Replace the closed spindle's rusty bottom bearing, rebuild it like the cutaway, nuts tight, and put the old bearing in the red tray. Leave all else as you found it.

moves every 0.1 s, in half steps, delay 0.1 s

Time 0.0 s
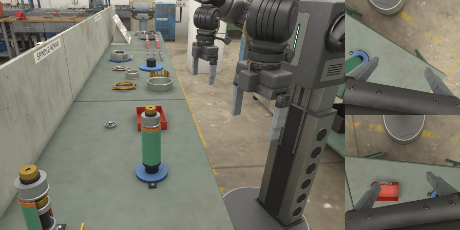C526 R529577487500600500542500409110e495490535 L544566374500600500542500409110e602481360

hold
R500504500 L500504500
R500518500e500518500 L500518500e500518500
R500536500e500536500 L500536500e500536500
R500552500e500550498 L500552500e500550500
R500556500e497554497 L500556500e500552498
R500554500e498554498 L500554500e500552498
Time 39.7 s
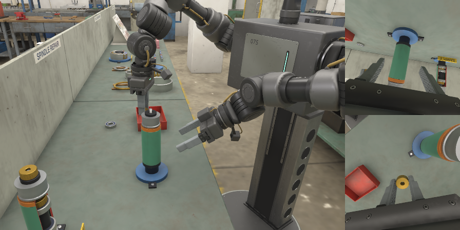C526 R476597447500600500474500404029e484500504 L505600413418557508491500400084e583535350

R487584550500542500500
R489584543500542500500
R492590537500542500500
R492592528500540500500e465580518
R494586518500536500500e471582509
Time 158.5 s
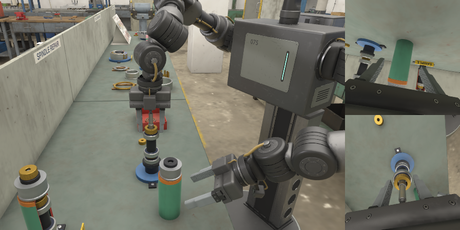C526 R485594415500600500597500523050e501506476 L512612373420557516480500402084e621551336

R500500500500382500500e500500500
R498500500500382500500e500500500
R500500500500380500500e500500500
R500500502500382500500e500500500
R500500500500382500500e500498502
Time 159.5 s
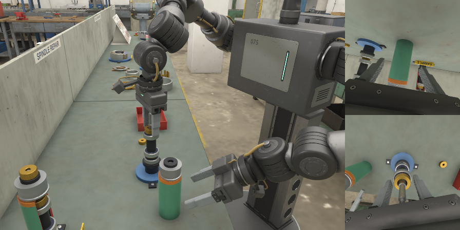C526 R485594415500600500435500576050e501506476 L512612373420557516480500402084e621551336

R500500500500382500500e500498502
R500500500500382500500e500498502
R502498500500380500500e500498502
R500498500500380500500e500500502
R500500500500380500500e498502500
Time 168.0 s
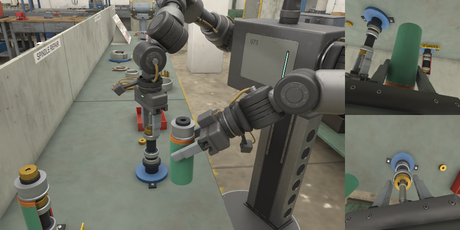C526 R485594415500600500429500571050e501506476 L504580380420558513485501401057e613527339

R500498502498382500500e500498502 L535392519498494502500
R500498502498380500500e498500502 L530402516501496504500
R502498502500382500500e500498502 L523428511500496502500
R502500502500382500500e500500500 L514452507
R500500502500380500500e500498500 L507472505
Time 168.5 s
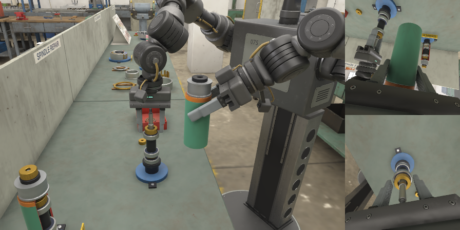C526 R485594415500600500401500487050e501506476 L511561383419558509489500401057e618516341

R500500502500382500500e500500500
R500498502500382500500e500500500
R502500502500382500500
R502498502500382500500
R500498502500384500500
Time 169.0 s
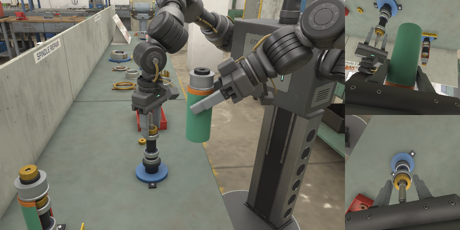C526 R485595415500600500469500405050e502505476 L511558383419558508490500401057e618514342

R500498502500394500500
R500498502500406500500
R502498502498424500500
R502498502498454500500 L502494502500500502500
hold
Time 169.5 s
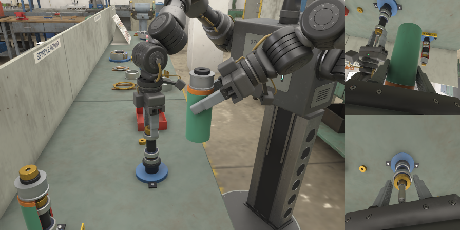C526 R485594415500600500548500412050e507500475 L511558383419558508490500401057e618514342

hold
R500500502500502500460
R500500502500502500460
R501498504500500500460
R501498504
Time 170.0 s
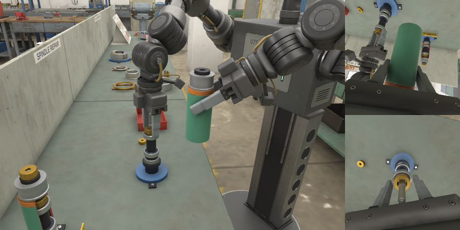C526 R485594415500600500550500414042e507500475 L511558383419558509490500401057e619515342

R502498502500500500490
R502498502500500500490
R502498502500514500490
R502498502500554500500
R502498502500592500500
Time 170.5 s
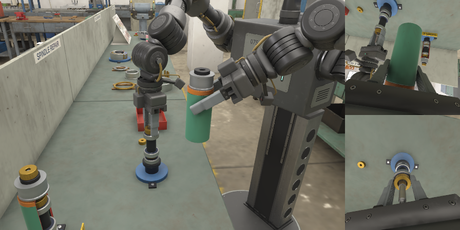C526 R485595415500600500545500411037e507500475 L511558383419558509490500401057e619515342

R502498502500612500500
R502498502500616500500e474530502
R502498502500616500500e467542501
R502498502500616500500
R502498502500616500500
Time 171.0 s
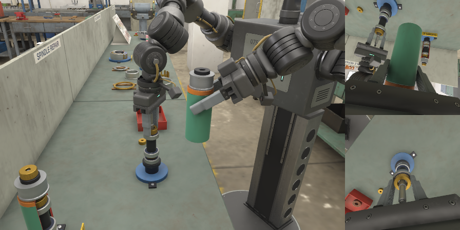C526 R485595415500600500453500412037e501506476 L511558383419558509490500401057e619514342

R502498502500618500500
R502498502500618500500
R502498502500616500500e494512499
R502498502500616500500e498504500
R502498500500616500500e502500500
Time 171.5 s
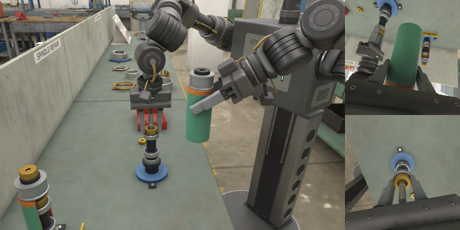C526 R485595415500600500400500493037e497512476 L511558383419558508490500401057e619514342

R502498500500616500500e502500500
R502498500500618500500e500500502
R500498502500618500500e500498502
R500498502500618500500e500498502
R500498502500618500500e500498500
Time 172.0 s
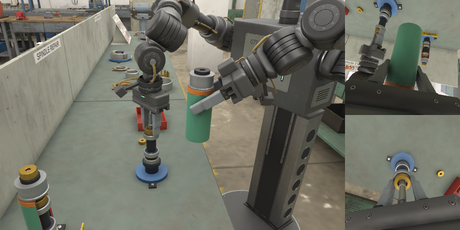C526 R485595415500600500440500580037e498512476 L511558383419558509490500401057e619515342

R500498502500616500500e498502500
R500498502500616500500e500500498
R500498502500618500500e500500500
R500498502500616500500e502498500
R500498502500616500500e502502498
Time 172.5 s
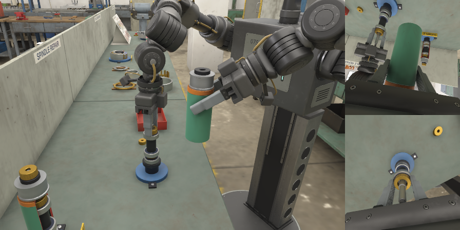C526 R485595415500600500545500589037e497512476 L511558383419558509490500401057e619515342

R500498502500616500500e502500498
R500498502500618500500e502498498
R500498502500618500500e502498498
R500498502500616500500e500502498
R500498502500616500500e500502498
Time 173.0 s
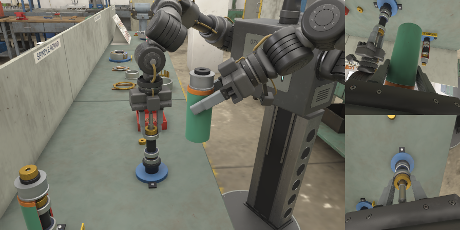C526 R485595415500600500598500520037e497512476 L511558383419558508490500401057e619515342

R500498502500618500500e502500498
R502498502500616500500
R502498502500604500500e495514497
R502498502500566500500
hold
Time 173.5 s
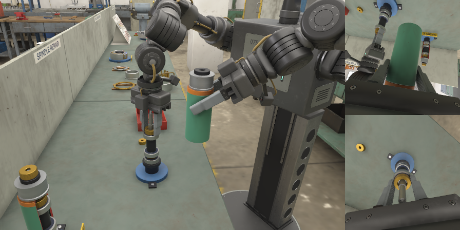C526 R485595415500600500574500433037e497514476 L511558383419558509490500401057e619515342

hold
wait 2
L503492503
L505490505
hold
hold
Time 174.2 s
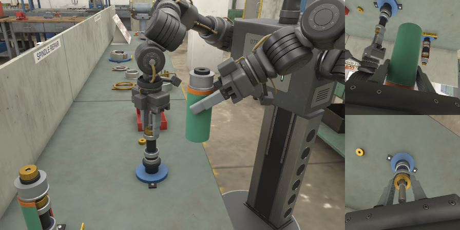C526 R485595415500600500572500430036e497514476 L511558383419558509490500401057e619514342

hold
R503498503500504500522
hold
hold
L503492503
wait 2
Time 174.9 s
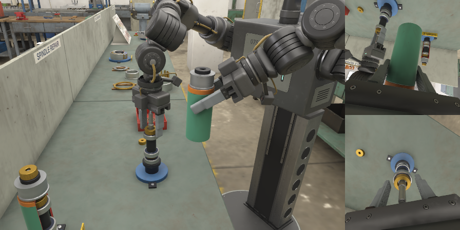C526 R485595415500600500571500429058e496514476 L511558383419558509490500401057e619514342

R500494500
R502480502500496500500e511478502
R502458502500490500500e521458503
R502426502500484500500e531444503
R501404504500480500500e538440504 L501492506
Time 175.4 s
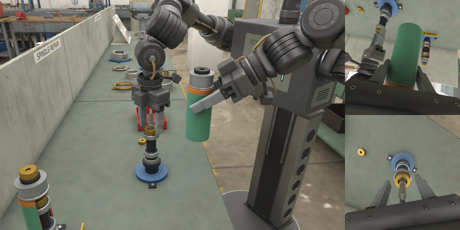C526 R485591415500600500573500431058e498510476 L511558383419558509490500401057e618514342

R498400511500476500500 L494490512
R494418528500474500500 L483486524
R485456559500468500500 L464478541
R476496585500464500500 L448472559
R472526595500460498500 L434466572e414456544
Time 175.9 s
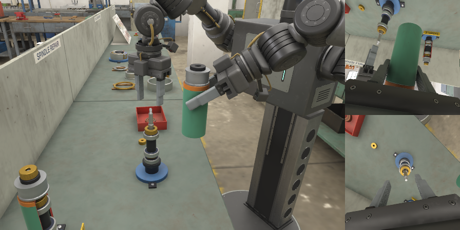C526 R484571420500600500586500448058e503497481 L508556387419558509490501401057e613512344

R473544588500460498500 L428466580e408454554
R480560576500460500500 L430472580e409462558
R484572567500460500500 L435482574e411472561
R486578563500460500500 L439492567e419482557
R484582563500462500500 L446500559e430492551
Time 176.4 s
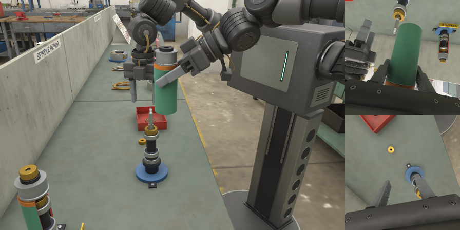C526 R477584440500600500598500481058e488498501 L490551406419558508490500401057e590503357

R484584563500462500500 L463502545e451498536
R485586559500460500492 L480500527e472500523
R490588547500460500500 Le490498509
R494590536500460502500e467560516 L504494499
R496592526500460502500e465574510
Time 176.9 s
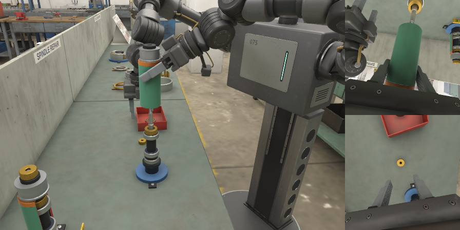C526 R473605455501600500599499515050e478507511 L481552416419558508490500401057e579502365

R496590517500464500500
R498572509500474500500
R501544504500482500500
R504518501
hold
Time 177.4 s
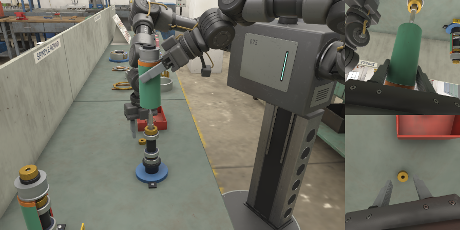C526 R472625459501600500591499541050e472522511 L481552416419558508490500401057e579502365

R502498500
hold
hold
hold
hold
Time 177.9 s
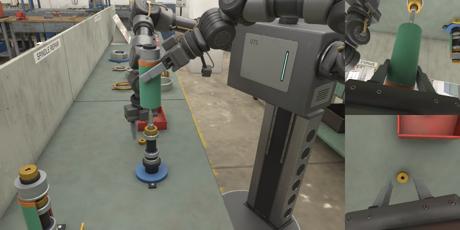C526 R472625459501600500591499542050e472522511 L481552415419558508490500401057e579502365

R505496503
hold
hold
hold
R502514500 L504506499
R502528500 L506520501
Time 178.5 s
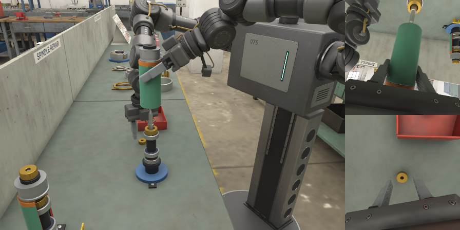C526 R473625459500600500591499542050e472522511 L481552415419558508490500401057e579502365

R500536502 L504548501
R498530500498500500460 L502564502e485538489
R500518500498500500460 L502570500e482542492
R502504502500500502460 L504562501e486540491
R504498501500500502464 L507550503e488536492
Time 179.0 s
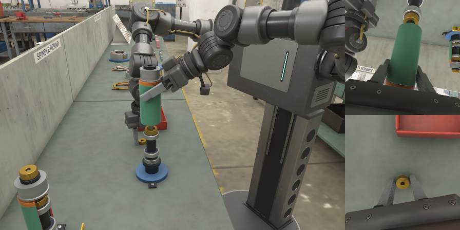C526 R472632459500600500591500542029e471527510 L481568415419557508490500401057e575512362

L507540503e490530494
L504532501e491526496
L502536502e491528496
R500498502 L504544501e490536494
R500496500 L506558499e488542494
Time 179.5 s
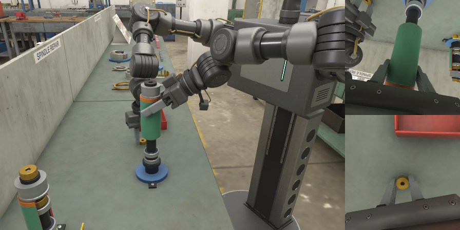C526 R473632459500600500591500542029e471527510 L481577416418557508490500400057e573518361

R500482500 L504566499e490548492
R500464498500498500500 L503566497e490546494
R500440500500490500500e502468518 L504558499e491542496
R500420500500480500500e505460521 L504552499e491538498
R500412500500470500500e510448518 L504548499e492534500
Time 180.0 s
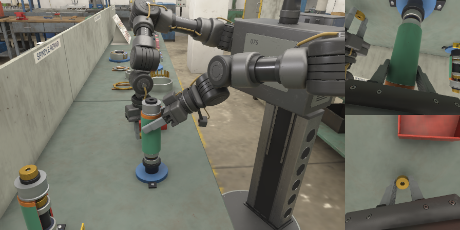C526 R473621459500600500588501548029e472521513 L481591416418556508490500400057e571530359

R502414500502464500500 L504544499e492530500
R502416498502460500500 L504536499e496522499
R502414498500458500500 L503528497499500496500
R500414500500458498500 L503524497
R500416500500460498500 L503524497
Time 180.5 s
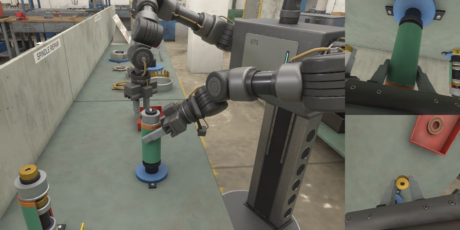C526 R473602458500600500569501572029e476509515 L481598416418557508490500400057e570535358

R500416498500460500500 L503522497499500496500
R502416498500460502500 L503520497
R502414498500460500500e536440506
R500418498502460500500
R497432497502466500500
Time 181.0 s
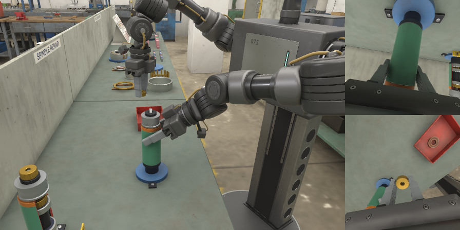C526 R473581459500600499540501592029e482495518 L481600416418557508490500400057e570536358

R497450497500476500500
R498474498500488500500
hold
hold
hold
hold
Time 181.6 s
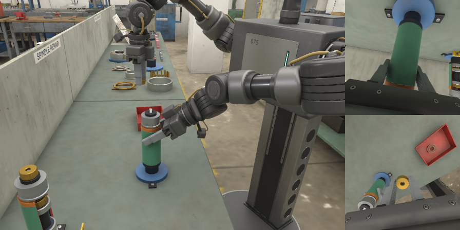C526 R473572459500600500526500596029e487488519 L481600416418557508490500400057e570536358

hold
R497502497
R497504495
hold
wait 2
R498500500500458500500 L503508497
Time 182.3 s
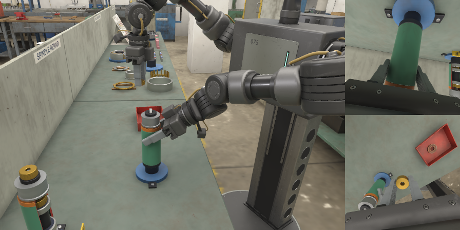C526 R473573458500600500526500596029e487489518 L481600416418557508490500400057e570536358

R498500500500416500500 L504504499500500498527
R500498498500394500500 L504502499
R502498498500394500500e506494499
R502498500500392500500
R500500502500392500500e496502501
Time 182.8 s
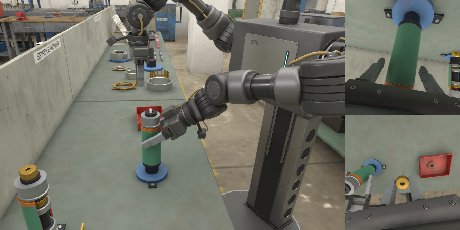C526 R472573458500600500464500593029e489487518 L481600415418557508490500400084e570536358

R498498502500392500500
R500500500500394500500e494506501 L502500500
R500500500500394500500 L512496499
R502500500500392500500e498502500 L528488498
R500498500500392500500 L550478495
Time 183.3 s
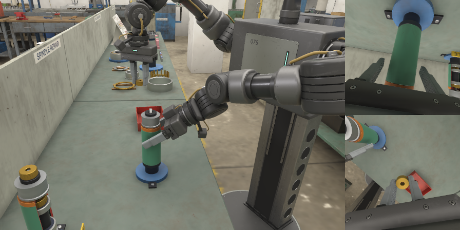C526 R472573458500600500402500518029e489487518 L483599415419558508490500400084e571535358

R502498500500392500500e500500500 L572470494e540466477
R502498500500392500500e497504503 L587466493e546456475
R502500500500392500500 L592466491e550452476
R498500502500392500500e502498502 L590466492e549452481
R500500500500398500500 L583468494500500500500e546452485
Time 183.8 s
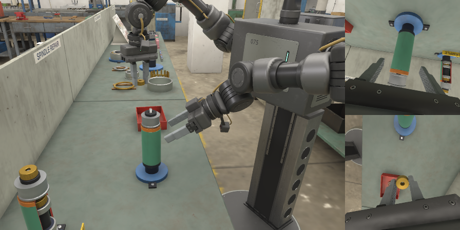C526 R473573458500600500421500438029e489487518 L499592414419557508490500400084e580527353

R504498489500430500500e500502492 L562474494
R507498476500460500500e505502478 L542484497
R513500456500474500500 L520494498
R517500439500470500500
R522498427500464500500
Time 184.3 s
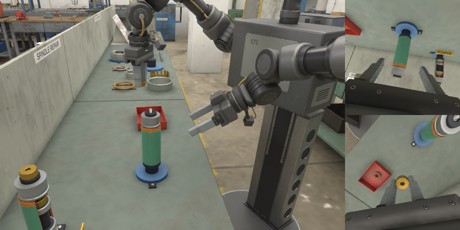C526 R474573452500600500468500405029e491487510 L513587412418557508490500400084e588519350

R523498423500462500500
R523500423500462500500
R522500423498464500500
R522500423498462500500
R524498425500462500500
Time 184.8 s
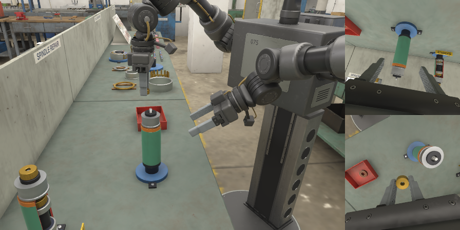C526 R479573435500600500497500400029e498488496 L513587412419557508490500400084e588519351

R522498425500464500500
R521498430500466500500
R517498447498474500500
R510500465498482500500
R505498485498490500500 L500498502
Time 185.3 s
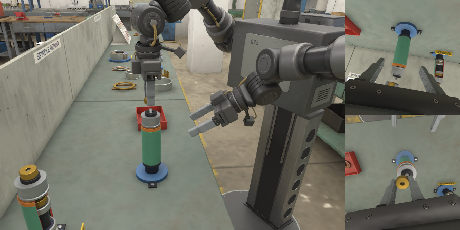C526 R484572417500600500527500404029e509492479 L513587412419557508490500400084e588519351

hold
hold
R500500500
R500500500
hold
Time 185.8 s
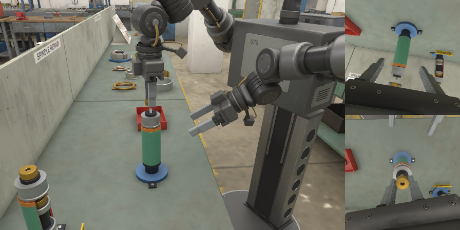C526 R485572415500600499531499405029e510493478 L513587412419557508490500400084e588519351

hold
R501498504 L498502500
hold
hold
hold
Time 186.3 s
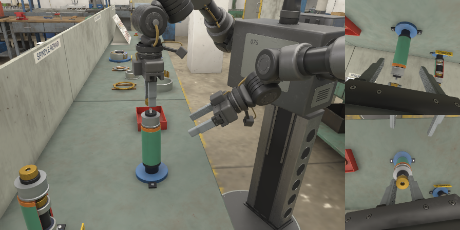C526 R485572415500600499531499405029e510493478 L513587412419557508490500400084e588520350

R500506500
R502514500
R502518500
R500516500
R500514502
R500512502500508500500
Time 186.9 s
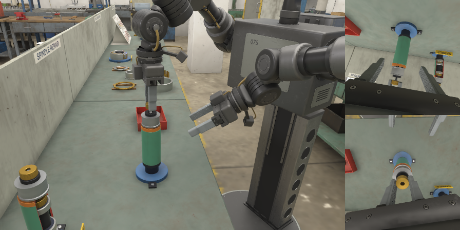C526 R485575415500600500531500405029e509494478 L513587412419557508490500400084e588520350

R500508502500544500500
R500504502502584500500
R500502502500610500500
R500502502500616500500
R500502502500618498500
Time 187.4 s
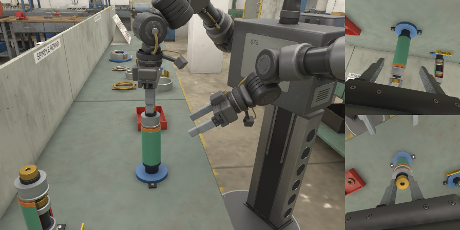C526 R485577415500600500475500403029e506498477 L513587412419557508490500400084e588520350

R500502502500616498500
R500502502500616500500e491514496
R500502502500616500500e498506498
R500502502500618500500e498502500
R501502504500616500500e500500500
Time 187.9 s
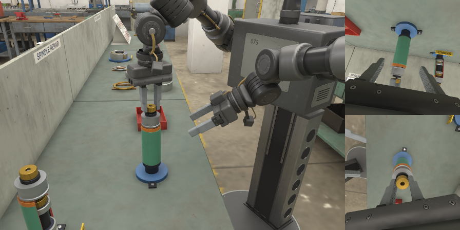C526 R485577415500600500409500459029e505501476 L513587412419557508490500400084e588520350

R501502504500616500500e496500501
R503502503500616500500e498500500
R503502503500616498500e496502501
R503502503500614500500e500502500
R503502503500616500500e500500500
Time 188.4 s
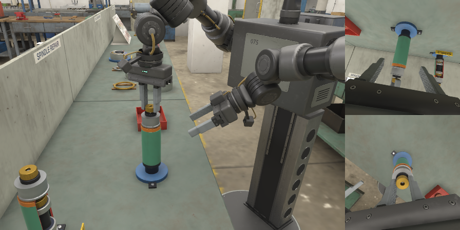C526 R485577415500600500416500554029e504501476 L513587412419557508490500400084e588520350

R503502503500616498500e498500500
R503502503500616498500e498498500
R502502502500616500500e498502500
R502502502500614500500e500500500
R502502502500616500500e498502500
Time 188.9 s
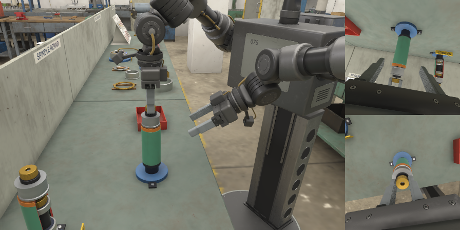C526 R485577415500600500509500600029e505501476 L513587412419557508490500400084e588520350

R502502502500616500500e497502505
R502502502500616500500e497504503
R502502502500616500500e500500502
R502502502500616500500e498500502
R502502502500616500500e498500502
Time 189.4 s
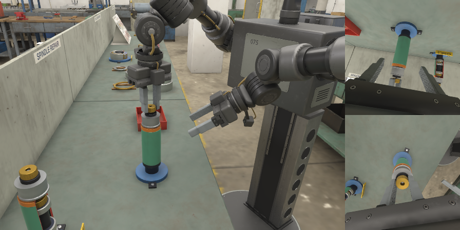C526 R485577415500600500583500556029e505501476 L513587412419557508490500400084e588520350

R502502502500616500500e497502503
R502502502500616500500e497500505
R502502502500616500500e497500505
R502502502500616500500
R500502502500614500500e492508502
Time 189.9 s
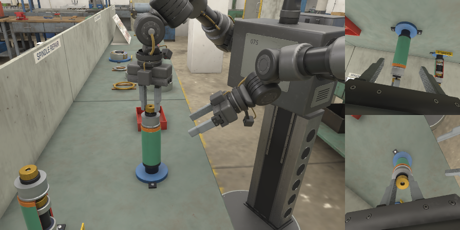C526 R485577415500600500592500461029e505501476 L513587412419557508490500400084e588520350

R500502502500616500500
R500502502500610500500
R500502502500572500500
hold
R500502502500506500500
